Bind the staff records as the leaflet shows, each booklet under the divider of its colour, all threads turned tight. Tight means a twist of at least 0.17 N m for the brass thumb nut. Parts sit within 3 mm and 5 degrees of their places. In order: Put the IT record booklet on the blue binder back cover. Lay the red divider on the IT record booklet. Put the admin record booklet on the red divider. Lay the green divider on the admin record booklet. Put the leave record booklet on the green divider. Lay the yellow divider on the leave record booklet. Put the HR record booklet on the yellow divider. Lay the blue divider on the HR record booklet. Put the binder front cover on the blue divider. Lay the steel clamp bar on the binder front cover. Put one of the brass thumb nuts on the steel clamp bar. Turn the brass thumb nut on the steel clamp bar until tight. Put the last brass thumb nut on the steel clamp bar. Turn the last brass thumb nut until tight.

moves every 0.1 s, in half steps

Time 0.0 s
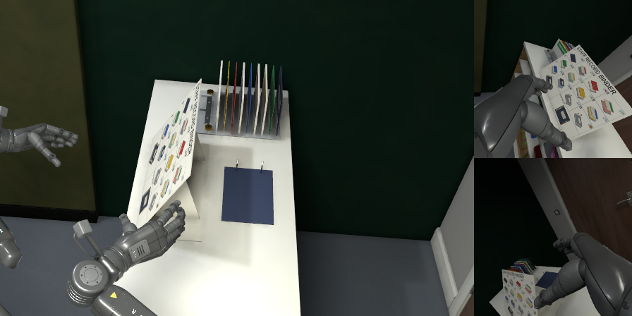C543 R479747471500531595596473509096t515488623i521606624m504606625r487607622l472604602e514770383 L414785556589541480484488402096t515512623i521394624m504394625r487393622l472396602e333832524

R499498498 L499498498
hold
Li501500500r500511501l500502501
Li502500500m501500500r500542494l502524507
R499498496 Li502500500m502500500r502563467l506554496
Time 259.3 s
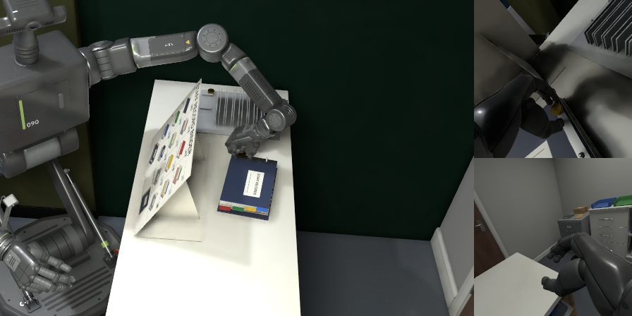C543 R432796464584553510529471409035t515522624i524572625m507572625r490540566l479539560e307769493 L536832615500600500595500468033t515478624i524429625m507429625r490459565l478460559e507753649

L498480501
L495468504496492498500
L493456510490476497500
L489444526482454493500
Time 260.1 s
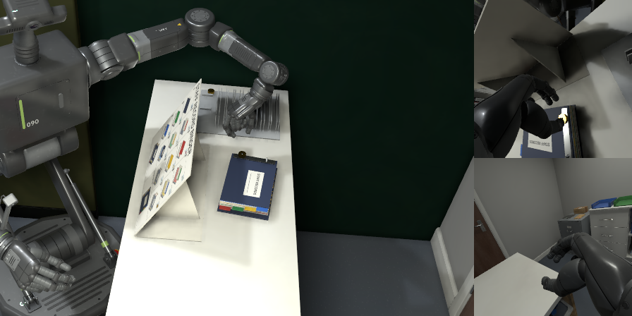C543 R431796465584553510529471409035t515522624i524572625m507572625r490540566l479539560e307769493 L533816624513598483595493530033t515477624i524429625m507429625r490459566l479460559e496761683

L471470549480414497500e416688592
L469474563482408499500e406674565
L466478575484404502500
L462484583485402506500
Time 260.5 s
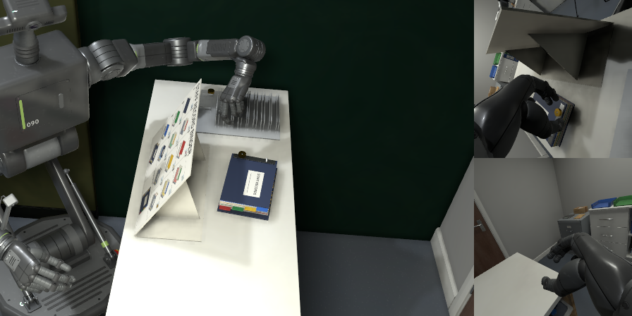C543 R431796464584553510529471409035t515522624i524572625m507572625r490540566l479539560e307769493 L527811636525595482560499580033t515477624i524429625m507429625r490459566l479460559e478795697

L460490590488402511500
L456496595491402514500
L455502601492402516500e390562520
L455508603493402518500e379534532
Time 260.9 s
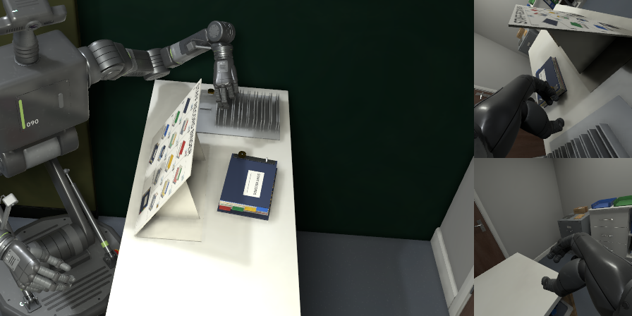C543 R431796464584553510529471409035t515522624i524572625m507572625r490540566l479539560e307769493 L519811656525597492498508600033t515477624i524429625m507429625r490459566l479460559e457813701

L457512607496402518500e378520531
L459516605496402518500e389518518
L463518605496402515500
L466522602496402515500
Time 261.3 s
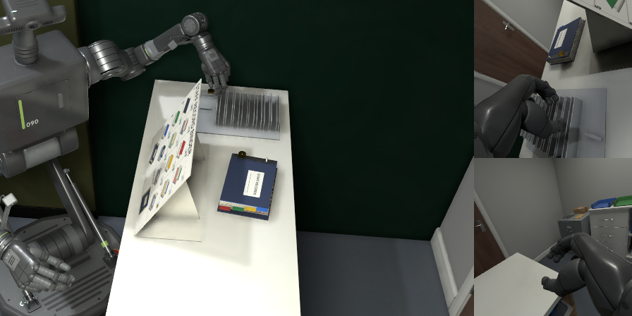C543 R431796465584553510529471409035t515522624i524572625m507572625r490540566l479539560e307770493 L511815677515599502437508577033t515477624i524429625m507429625r490459566l479460559e435817705

L471524599498402514500
L476530598500402513500
L482536596501402512500
L488540591502410509500
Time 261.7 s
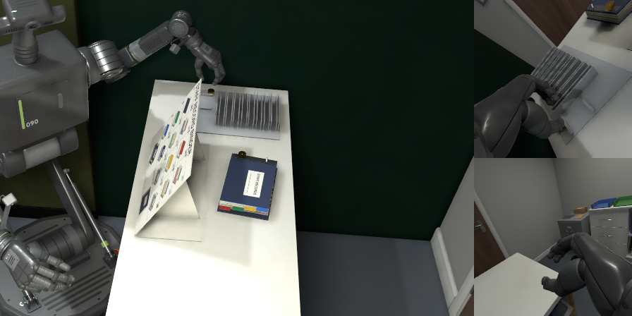C543 R431796465584553510529471409035t515522624i524572625m507572625r490540566l479539560e307770493 L506821697504600507403502523033t515477624i524429625m507429625r490459566l479460559e422820703

L496542575502430506500
L503538555502454503500
L505524531
L503510510501492502500
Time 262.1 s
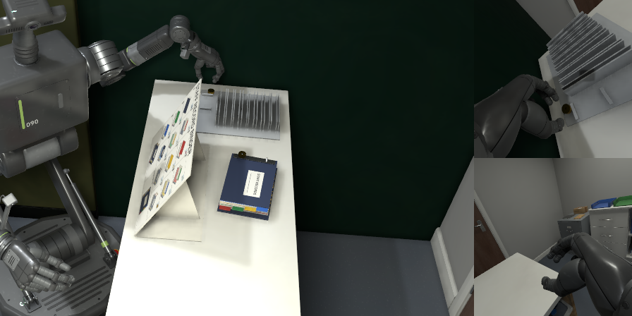C543 R431796464584553510529471409035t515522624i524572625m507572625r490540566l479539560e307770493 L505827707499600508400500495033t515477624i524429625m507429625r490459566l479460559e418822701

hold
hold
hold
hold
L503500498
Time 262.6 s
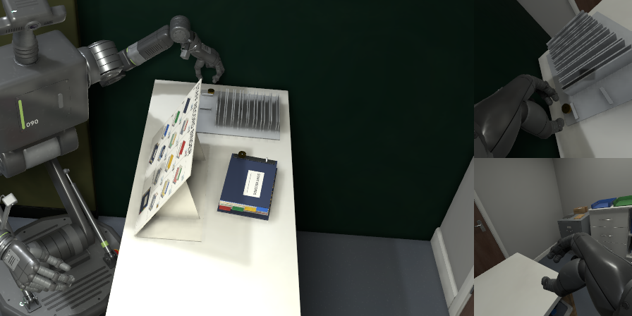C543 R431796465584553510529471409035t515522624i524572625m507572625r490540566l479539560e307770493 L505827707499600509400499494033t515477624i524429625m507429625r490459566l479460559e418822701

L505498496
L505498496
hold
hold
L510518500497500500500
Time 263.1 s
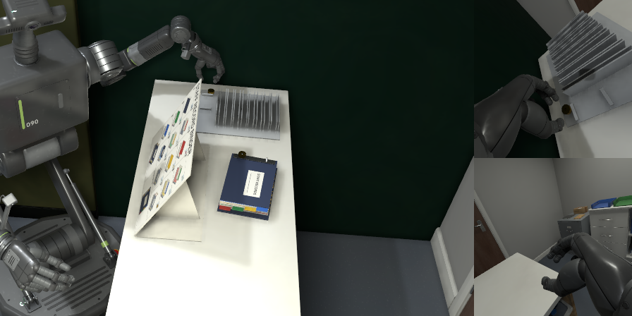C543 R431796465584553510529471409035t515522624i524572625m507572625r490540566l479539560e307770493 L506827706499600509400499494033t515477624i524429625m507429625r490459566l479460559e418822701

L517536502496500498500
L521548504496500498500
L515544504497500500500
L510536503
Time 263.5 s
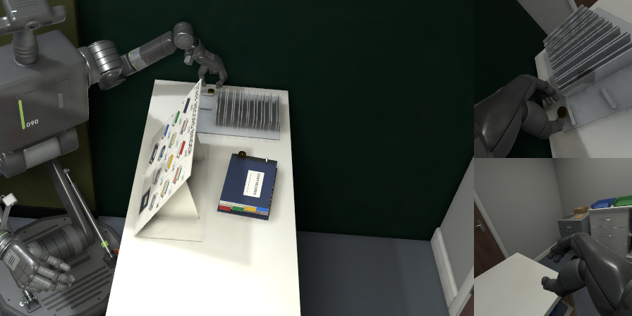C543 R431796464584553510529471409035t515522624i524572625m507572625r490540566l479539560e307770493 L509835707500600506400500494033t515477624i524429625m507429625r490459566l479460559e418825698

L504530502
L502526499e495516484
L502522499
L502514499
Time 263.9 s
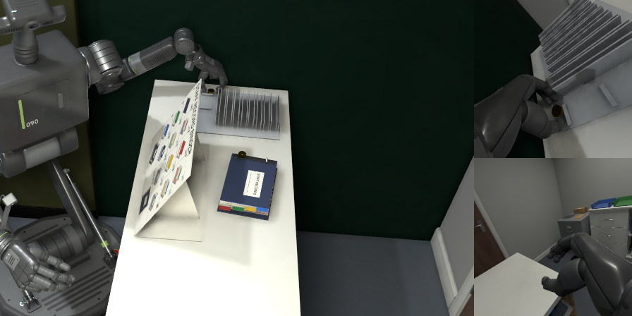C543 R431796465584553510529471409035t515522624i524572625m507572625r490540566l479539560e307770493 L509840708500600506400500494033t515477624i524429625m507429625r490459566l479460559e418827696

hold
hold
Lt500498500i500503500m500502500
Lt500492500i500505500m500507500
L500498497t500490500i500505500m500509500
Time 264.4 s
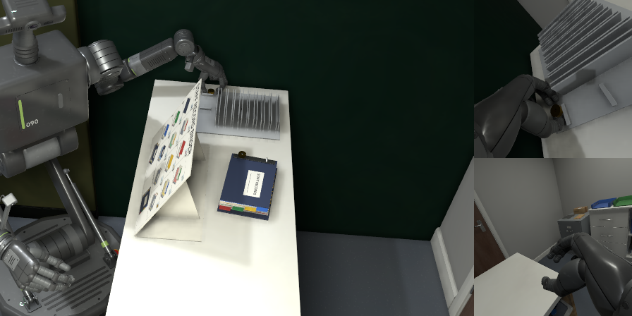C543 R431796464584553510529471409035t515522624i524572625m507572625r490540566l479539560e307770493 L509841708500600506400500494031t515476624i524430625m507431625r490459566l479460559e417828695

Lt500496500i500506500m500504500
Li500505500
Lt500496499i499502499m499503499
Lt501483495i498506498m499508497r500500498l500500499
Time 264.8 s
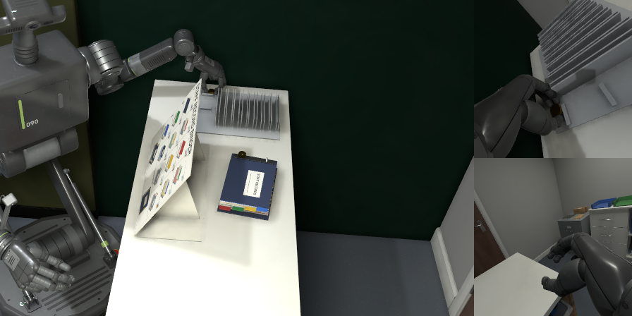C543 R431796465584553510529471409035t515522624i524572625m507572625r490540566l479539560e307770493 L509841708500600506400500494020t515471624i524437626m507436625r490459566l479460559e417828695

Lt503473490i498511496m499513495r500500497l500500497
Lt502480493i499509497m500510496
L502498499i499509497m500511496r500500497l501499498
L502496499t501482494r500500497l501499498
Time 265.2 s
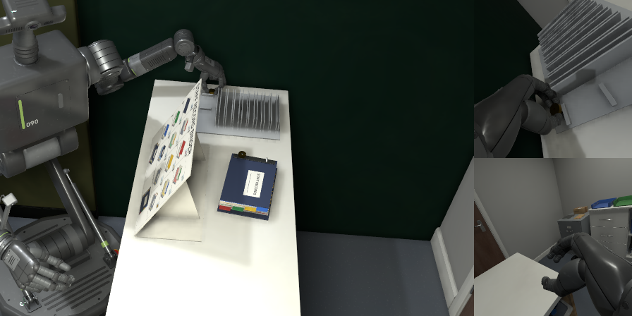C543 R431796465584553510529471409035t515522624i524572625m507572625r490540566l479539560e307770493 L509841708499600506400500494016t516468624i524437625m506436625r490459562l479460556e417828695

L500480500l501499498
L499462498t501482494r500500497l500500498
L496442495t500483495i499508498l500500498
L494434495t500484495m499510496r500499497l500500498
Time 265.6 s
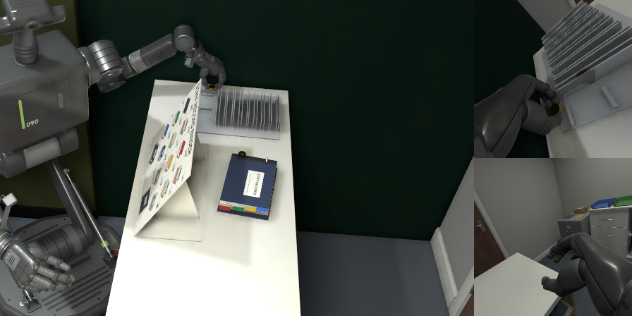C543 R431796465584553510529471409035t515522624i524572625m507572625r490540566l479539560e307770493 L509835708500600506400500494016t516468624i524438625m507437625r490460559l479459553e419825698

L492438493i499507498l500499498
L492452493t501484495i499506498
L495472494t501485495m500509496r500499499l500499499
Lt501486495i499505498
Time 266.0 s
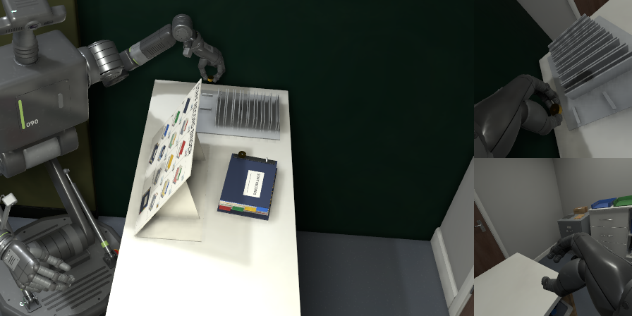C543 R431796465584553510529471409035t515522624i524572625m507572625r490540566l479539560e307770493 L507826707500600506400500494016t515469624i524438625m506437625r490458557l478458551e421822701

Lm500508497r499499499
L500498497r499499499
Lt501484495i499506498m500509496
L504492485499504496500t501482494i499507498m500510496
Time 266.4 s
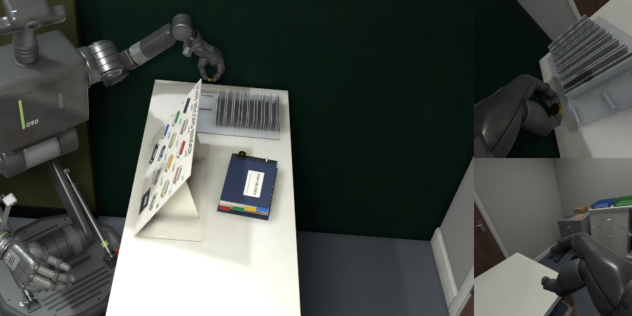C543 R431796465584553510529471409035t515522624i524572625m507572625r490540566l479539560e307770493 L507825706500600506400500494017t515469624i524438625m506437625r490457556l478458551e421822701

L512484459497510490500t501481494i499508498m499511496
L526480428496522481500
L545484399494536472500t501482494
L561492385496546468500
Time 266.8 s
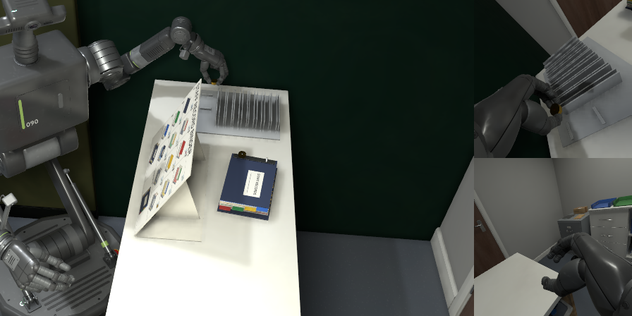C543 R431796464584553510529471409035t515522624i524572625m507572625r490540566l479539560e307770493 L512823695511599503401511507016t515468624i524438625m506437625r490457556l478458551e423825699

L575500380496550468500t500484495i498507498m500510496
L583504384498550474500t501482494m500511495
L591508388498548481500t501480493i498508497m500512495
L595508390503544488500t501478492i499510497m500513494
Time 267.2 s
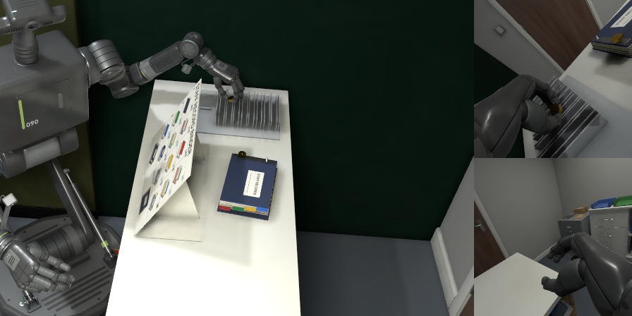C543 R431796464584553510529471409035t515522624i524572625m507572625r490540566l479539560e307770493 L528823672528596495412528538016t515468624i523438625m506437625r490457556l478458551e432829694

L598508390505540494500i499509497e604486490
L595506387506534498500t501479492
L590502383508526504500
L580498376508512511500
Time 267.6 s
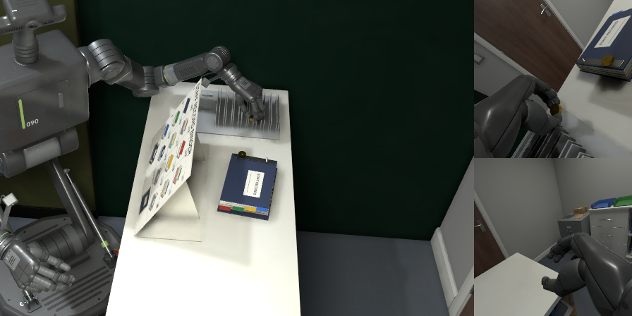C543 R431796464584553510529471409035t515522624i524572625m507572625r490540566l479539560e307769493 L544825653529595491423528557016t515468624i524438625m507437625r490457556l478458551e454825692

L567492368509496518500
L548488367508480524500t501480493i498508497m499512494
L532486372509466528500
L516490388507460527500
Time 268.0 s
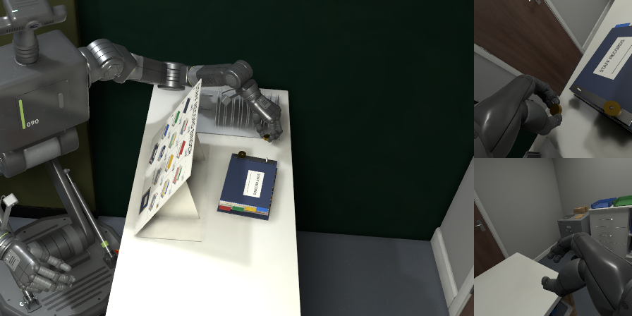C543 R432796464584553510529471409035t515522624i524572625m507572625r490540566l479539560e307769493 L556824626513599499416512553016t515468624i523438625m506437625r490457556l478458551e477813686

L506502418506462521500
L499512448504472515500t501478492i499509497
L499512476
L500502493t501482494i499507498m500511496
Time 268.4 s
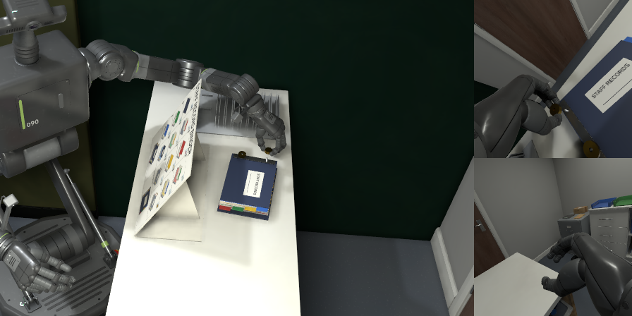C543 R432796464584553510529471409035t515522624i524572625m507572625r490540566l479539560e307769493 L556825614501600504407500536016t515468624i524438625m506437625r490457556l478458551e488805679

Lt500485495i499505498m500509496
hold
hold
Lt501484495m499511496
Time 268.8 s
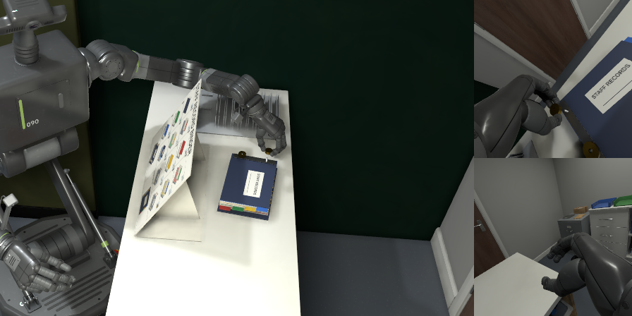C543 R432796464584553510529471409035t515522624i524572625m507572625r490540566l479539560e307769493 L556825614502600503407500536017t515468624i524438624m507436625r490457556l478458551e488805679

Lt501482494i499507498
L496496501m499512495
hold
hold
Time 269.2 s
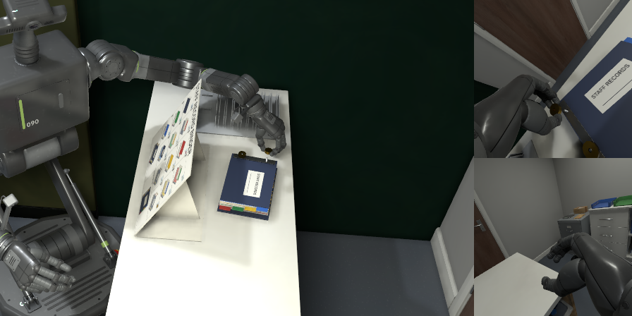C543 R432796464584553510529471409035t515522624i524572625m507572625r490540566l479539560e307769493 L556825614502600503407500536016t515468624i524438624m506437625r490457556l478458551e488805680

hold
L495504496503494498500
L493508490504488495500
L493514488504488495500
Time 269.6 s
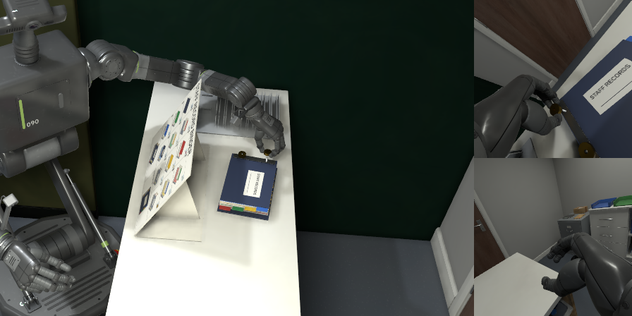C543 R432796464584553510529471409035t515522624i524572625m507572625r490540566l479539560e307769493 L555826613503600505405501532016t515468624i524438624m506437625r490457556l478458551e488806679

L494514489502490496500
L496512495
L497508500
L500504500
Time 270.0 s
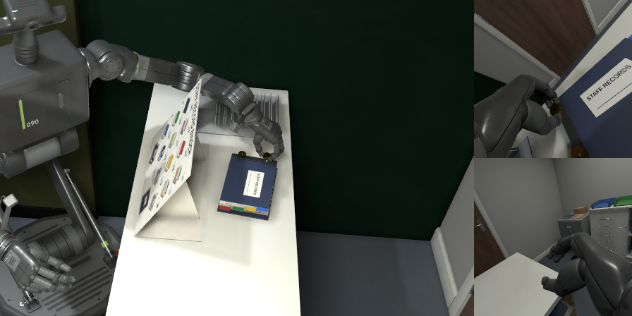C543 R432796464584553510529471409035t515522624i524572625m507572625r490540566l479539560e307769493 L555829612504600506404503528016t515468624i524438624m506437625r490457556l478458551e488807678

L500502500
hold
L499500498
L496500498t501481494
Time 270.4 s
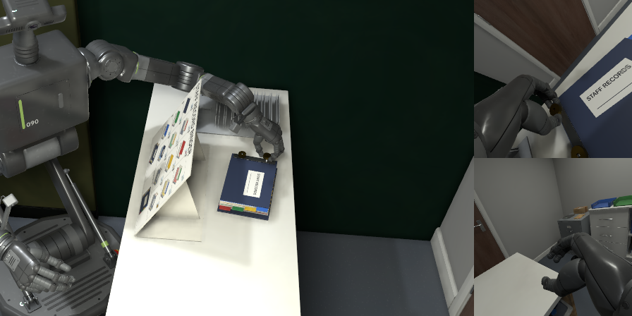C543 R431796464584553510529471409035t515522624i524572625m507572625r490540566l479539560e307769493 L555829612504600506404503528016t515468624i524438624m506437625r490457556l478458551e488807678

L496502501t501478492i499508497m500513494
Lt502476491i498510497m500515493
L498502504t502475490
hold
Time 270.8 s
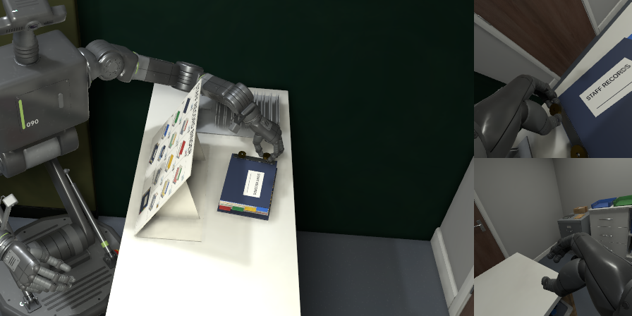C543 R431796464584553510529471409035t515522624i524572625m507572625r490540566l479539560e307769493 L555829612505600506404503528016t515468624i523438625m506437625r490457556l478458551e488807678

L502502503
L501502502
L502502499t502476491
L500504500
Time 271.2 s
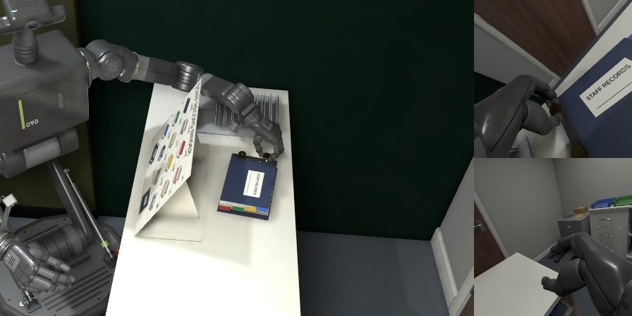C543 R431796464584553510529471409035t515522624i524572625m507572625r490540566l479539560e307769493 L555829612505600506404503528016t515468624i523438625m506437625r490457556l478458551e488807678

L498506501t502477492i499509498m499514494
hold
Lt501479492i499508497m499513494
Lt501480493i499507497m500512495
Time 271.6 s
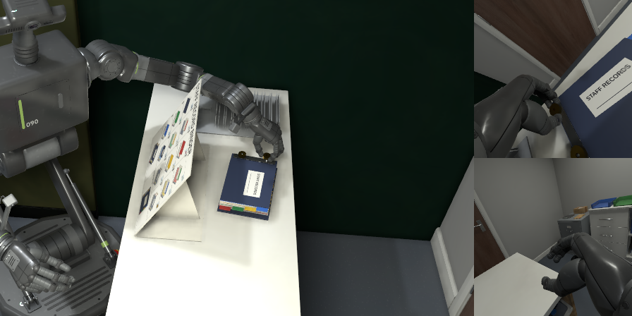C543 R431796464584553510529471409035t515522624i524572625m507572625r490540566l479539560e307769493 L555829612505600506404503528016t515468624i524438625m505437624r490457556l478458551e488807678

Lt501481493
Lt501480493
L500502500t501478493i498508498m500513495
L501500502t501477492
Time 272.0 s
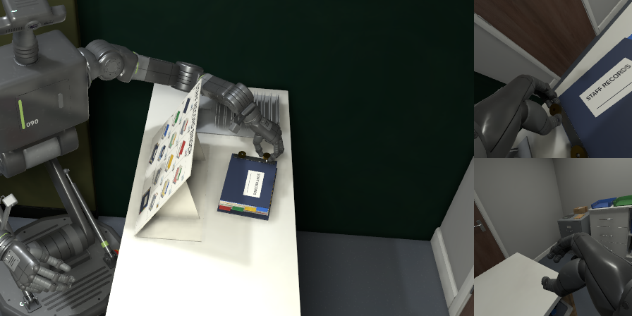C543 R431796464584553510529471409035t515522624i524572625m507572625r490540566l479539560e307769493 L555829612505600506404503528016t515469624i524438625m507437625r490457556l478458551e488807678

L501498502m499514494
Lm499513494
Lt501479492
L501500502
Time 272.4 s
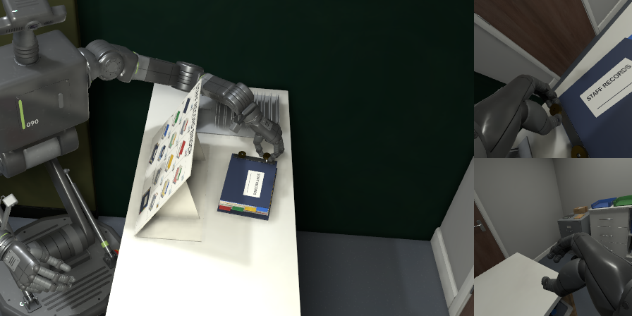C543 R431796464584553510529471409035t515522624i524572625m507572625r490540566l479539560e307769493 L555829612504600506404503528016t515469624i523438625m507437624r490457556l478458551e488807678

Lt501480493i499507498m499512495
L500500500
L499500498t501484495i499505499m499510496
L497498500t500487496i499503499m499509496
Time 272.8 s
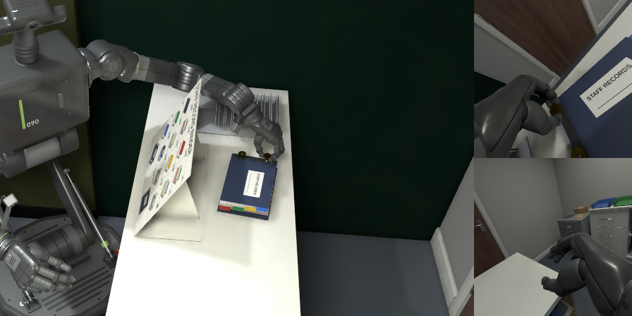C543 R432796464584553510529471409035t515522624i524572625m507572625r490540566l479539560e307769493 L555830612504600506404502528017t515469624i523438625m507437625r490457556l478458551e488807678

L496498501
L497498502
L498498501i500505498
L500498500t501485496m500510496
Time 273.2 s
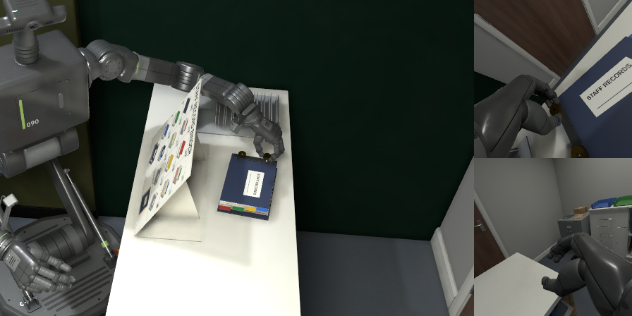C543 R432796464584553510529471409035t515522624i524572625m507572625r490540566l479539560e307769493 L555830612504600506404503528017t515469624i524438625m506437625r490457556l478458551e488807678

Lt501484495i499506498m500511496
L499500498
hold
hold
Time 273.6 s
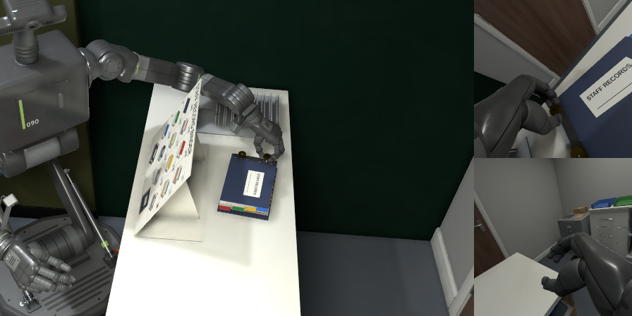C543 R432796464584553510529471409035t515522624i524572625m507572625r490540566l479539560e307769493 L555830612504600506404503528017t515469624i523438625m507437625r490457556l478458551e488808678

hold
L497502500
L497506500500504500500
L498508501500516500500
L498508501500532500500
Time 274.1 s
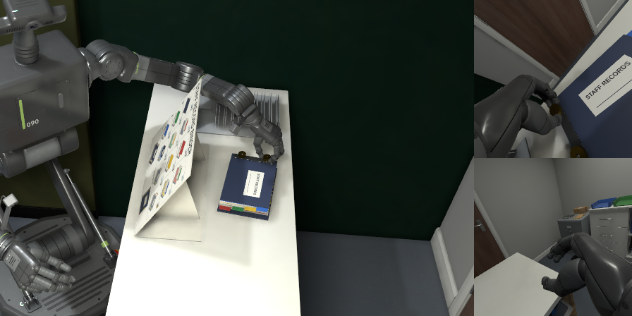C543 R432796464584553510529471409035t515522624i524572625m507572625r490540566l479539560e307769493 L555831612504600506405502532017t514469624i523438625m507437625r490457556l478458551e487808679

L497504502500548500500t502481493i499506498m499512494
L496500501500558500500t502485495i499504499m499511495
L498498501500560500500t502483495i499506499m499512495
L498498501500558500500t502479493i499509498m499514494
